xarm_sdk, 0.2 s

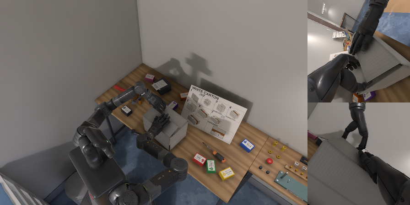R 483 132 952, 57 13 -81, 79 19 59, 30, tips 56 104 74, 27 144 97, 4 154 101, -17 144 99, -40 122 87. L 553 236 1011, 38 4 -93, -14 99 -1, 55, tips 15 -12 124, 22 -83 126, 4 -82 125, -13 -83 121, -28 -85 109. Base. Camera -23 -523 2273, 36 51 -78, 79 -61 -3
right.set_servo_cartesian([482.8, 131.6, 952.3, 143.9, 0.2, 103.3])
right.set_gripper_position(264)
right.move_thumb(55.8, 103.8, 74.5)
right.move_index(26.9, 143.5, 97.0)
right.move_middle(3.8, 153.7, 101.4)
right.move_ring(-17.3, 144.0, 99.0)
right.move_little(-39.5, 121.9, 86.6)
left.set_servo_cartesian([552.8, 236.0, 1011.0, -179.4, 22.3, -171.7])
left.set_gripper_position(488)
left.move_thumb(14.9, -11.9, 124.3)
left.move_index(22.0, -82.5, 125.5)
left.move_middle(3.9, -81.7, 125.1)
left.move_ring(-12.7, -82.7, 121.4)
left.move_little(-27.6, -84.7, 109.2)
base.move(0.0, 0.0, 0.0)

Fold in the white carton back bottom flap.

right.set_servo_cartesian([480.8, 131.1, 933.9, 151.7, 0.3, 103.4])
right.set_gripper_position(266)
right.move_thumb(55.5, 104.0, 74.4)
right.move_index(26.9, 143.4, 97.1)
right.move_middle(4.1, 152.9, 102.3)
right.move_ring(-16.6, 143.7, 98.0)
right.move_little(-38.5, 120.4, 88.1)
left.set_servo_cartesian([552.1, 236.0, 1007.5, -179.9, 21.8, -172.1])
left.set_gripper_position(492)
left.move_thumb(15.1, -12.1, 124.4)
left.move_index(23.6, -83.5, 125.7)
left.move_middle(3.9, -81.8, 125.1)
left.move_ring(-12.7, -82.5, 121.4)
left.move_little(-27.7, -84.8, 109.3)
base.move(-0.1, 0.2, 0.0)
